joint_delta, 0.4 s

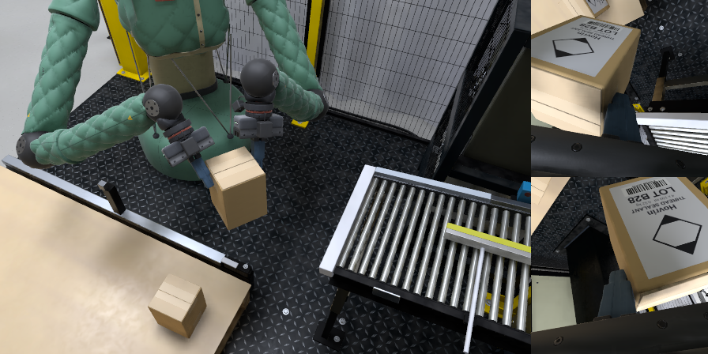R joints 44 32 -41 120 33 -85 43, 792 -89 653, 68 26 -69, -25 96 12, 0. L joints 40 14 -31 115 29 -108 49, 778 39 654, 49 -20 -85, -2 97 -24, 0. Torso joints 318. Camera 1376 -162 1377, -59 22 -77, 34 94 1

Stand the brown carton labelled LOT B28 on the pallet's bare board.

R419551523552411455629500 L492462455443568574391500
